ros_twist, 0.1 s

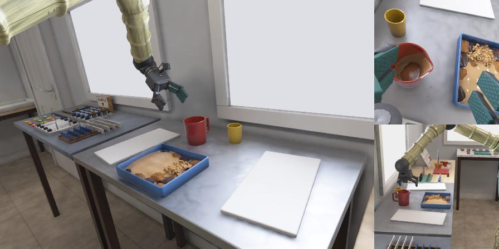R 804 -35 184, -3 -70 -71, -100 5 -1, 103. Base. Camera 193 -710 391, 67 68 -32, 68 -73 -12

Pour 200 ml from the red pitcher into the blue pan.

finished: true
